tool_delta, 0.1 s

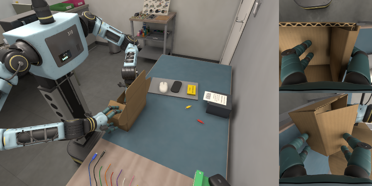R -149 588 468, 60 52 61, 37 -86 36, 83, tips 19 -49 131, 19 50 131, -19 50 131, -19 -50 131. L -70 647 639, 3 100 6, 47 -6 88, 66, tips 18 41 131, 19 -41 131, -19 -41 131, -19 41 131. Base. Camera 1467, -4 67 74, 100 6 0

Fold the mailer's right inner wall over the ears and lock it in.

R504504502496521488498t500500500i500498501m500500500r500500500 L500502506497500500501i500500501m500501500r500500500
